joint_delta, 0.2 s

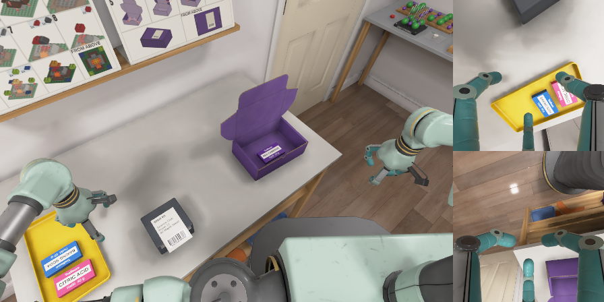R joints 97 59 -103 129 112 -96 19, 398 -267 954, 9 0 -100, 17 98 2, 44, tips 0 -30 132, 26 15 133, -26 15 132. L joints 97 101 -105 108 117 -99 73, 278 575 920, 0 -1 -100, -82 -58 1, 97, tips 0 57 146, 49 -28 147, -49 -29 147. Torso joints 386. Base. Camera -3 224 1624, 59 -4 -80, -3 -100 2

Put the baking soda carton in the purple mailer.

R501500500500502499500501t500500500i501500499m499500500 L513543499390508492357501t500500500i500500500m500500500 T499 B500500500
